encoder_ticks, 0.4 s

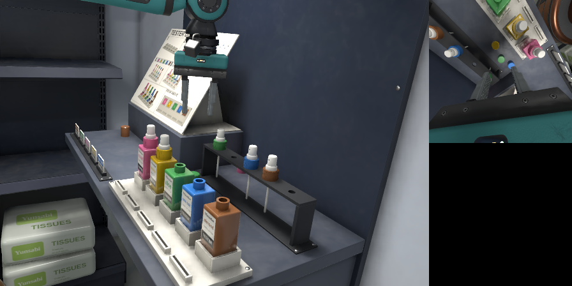R joints -3 8 86 0 86 -80, 739 38 1001, 0 0 -100, -99 11 0, 46. Camera 650 -708 1165, 17 94 -31, 99 -15 9
2011,2137,3031,2046,3021,1133,46

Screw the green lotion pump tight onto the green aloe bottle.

1985,2192,2982,2047,3015,549,46
